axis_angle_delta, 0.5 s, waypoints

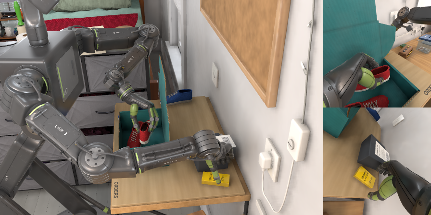R 625 -168 70, 26 3 -96, 10 99 6, 73, tips 15 3 124, 21 91 126, 4 91 125, -12 92 122, -27 92 108. L 363 -27 127, 14 -52 -84, -98 2 -17, 24, tips 16 -26 124, 21 -65 125, 4 -66 125, -12 -67 121, -28 -68 109. Base. Camera 574 -1062 836, -12 85 -51, 99 12 -4

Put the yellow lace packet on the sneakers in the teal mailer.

right position: 0.0 0.0 -4.2; gripper: 7.3; thumb: 0.0 0.0 0.0; index: 0.0 0.0 -0.1; middle: 0.0 -0.1 0.0; ring: 0.0 0.1 0.0; little: 0.0 0.2 -0.1
left position: 0.2 -0.2 -7.1; gripper: 1.0; thumb: 0.2 -1.3 -0.3; index: 0.0 0.8 -0.3; middle: 0.0 0.3 -0.1; ring: 0.0 0.0 0.0; little: 0.0 0.0 0.0
base: 0.0 0.0 0.0
